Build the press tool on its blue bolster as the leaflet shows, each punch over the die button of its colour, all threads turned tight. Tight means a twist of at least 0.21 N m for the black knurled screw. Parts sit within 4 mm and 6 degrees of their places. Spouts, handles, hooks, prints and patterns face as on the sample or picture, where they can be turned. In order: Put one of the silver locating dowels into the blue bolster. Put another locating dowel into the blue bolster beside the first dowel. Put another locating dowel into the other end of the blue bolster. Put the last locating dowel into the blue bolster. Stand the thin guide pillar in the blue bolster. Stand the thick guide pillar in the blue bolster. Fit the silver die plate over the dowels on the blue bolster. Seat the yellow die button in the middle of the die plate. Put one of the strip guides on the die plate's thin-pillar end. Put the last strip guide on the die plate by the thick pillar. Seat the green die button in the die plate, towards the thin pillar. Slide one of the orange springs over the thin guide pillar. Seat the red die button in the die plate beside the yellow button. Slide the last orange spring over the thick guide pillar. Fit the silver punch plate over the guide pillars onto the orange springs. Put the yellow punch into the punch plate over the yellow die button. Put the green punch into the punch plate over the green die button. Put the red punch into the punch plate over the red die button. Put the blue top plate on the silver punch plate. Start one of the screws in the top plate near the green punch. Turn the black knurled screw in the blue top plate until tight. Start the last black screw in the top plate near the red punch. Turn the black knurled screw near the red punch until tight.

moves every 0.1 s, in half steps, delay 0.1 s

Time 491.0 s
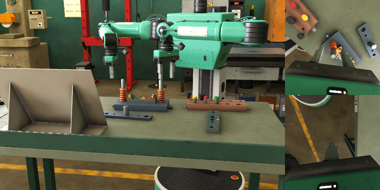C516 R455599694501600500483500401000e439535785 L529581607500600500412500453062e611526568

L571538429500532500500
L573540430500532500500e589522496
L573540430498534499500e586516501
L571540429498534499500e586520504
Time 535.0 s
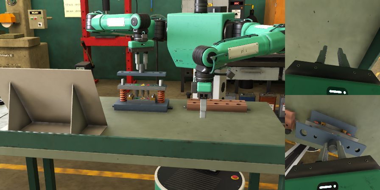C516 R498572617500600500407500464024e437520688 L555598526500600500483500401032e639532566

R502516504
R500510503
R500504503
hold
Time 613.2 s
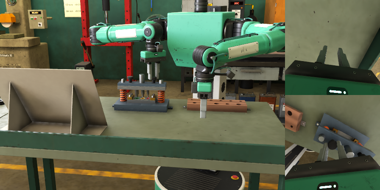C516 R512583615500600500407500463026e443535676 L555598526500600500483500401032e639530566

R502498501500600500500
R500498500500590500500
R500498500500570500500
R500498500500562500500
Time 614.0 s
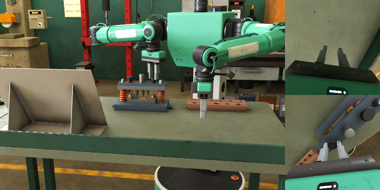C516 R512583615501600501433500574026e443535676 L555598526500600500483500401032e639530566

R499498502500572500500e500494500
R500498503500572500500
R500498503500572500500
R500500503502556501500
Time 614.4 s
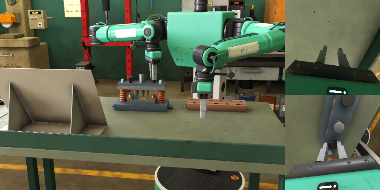C516 R512583615501600501479500598026e443534676 L555598526500600500483500401032e639530566

R499500502502526501500
R499500502500508500500
hold
hold
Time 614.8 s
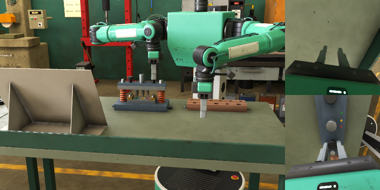C516 R512583615501600501502499600026e443534676 L555598526500600500483500401032e639530566

R499500502499502502510
hold
hold
hold
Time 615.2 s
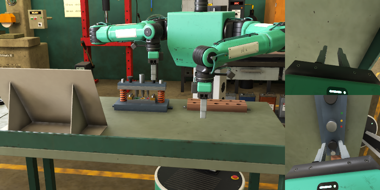C516 R512583615500600501503499600036e443534676 L555598526500600500483500401032e639530566

hold
hold
R500488503 L500498503500500500540
R498474506 L500498503500500500540
R488464516 L500498503500500500540
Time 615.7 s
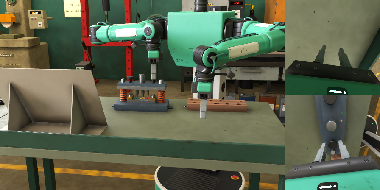C516 R512581615500600501503499600036e443534676 L555598526500600500483500401049e639530566

R473460527 L500496503500500500540
R453470544 L499496504500500500534
R435484561500500500540
R424494568500500500540
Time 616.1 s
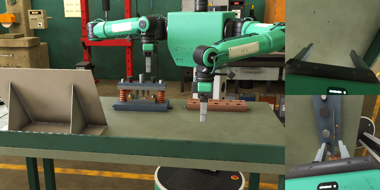C516 R504574622500600500503500600038e439530683 L555598526500600500483500401110e639530566

R422500571500500500540
R424508570500500500540
R427516570 L502498501
R430528567
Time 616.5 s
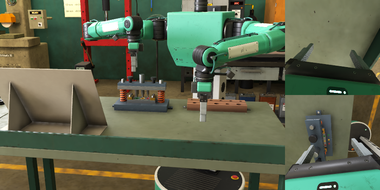C516 R487575637501600500503500600110e429532705 L555598526500600500483500401110e639530566

R431536562
R431542562e489512601
R435546561
R445544554
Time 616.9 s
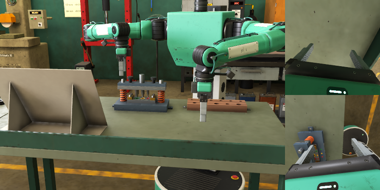C516 R472584651501600500503500600110e425535729 L555598526500600500483500401110e639530566

R454538543
R472530526
R489524511
R499514504
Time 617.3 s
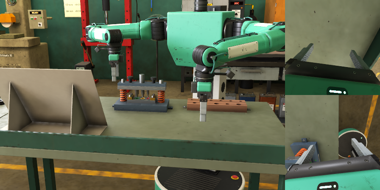C516 R463592659501600500503500600110e426538744 L555598526500600500483500401110e639530566

hold
hold
hold
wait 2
R503498500 L503498500
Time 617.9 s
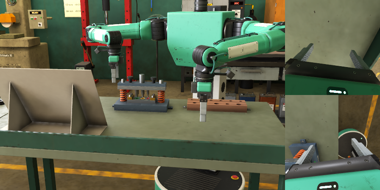C516 R463594659500600500503500600110e426538744 L555598526500600500483500401110e639530566

R504498498
hold
hold
hold
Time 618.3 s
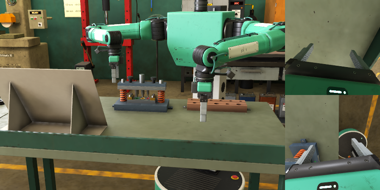C516 R463594659500600500503500600110e426539744 L555598526500600500483500401110e639530566

hold
hold
hold
hold
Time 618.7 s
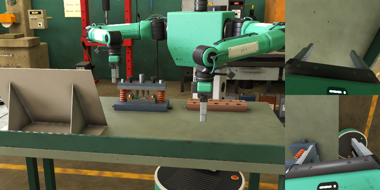C516 R463594659500600500503500600110e426539744 L555598526500600500483500401110e639530566

hold
hold
hold
hold
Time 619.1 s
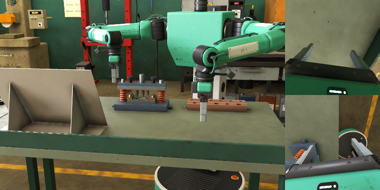C516 R463594659500600500503500600110e426539744 L555598526500600500483500401110e639530566

done
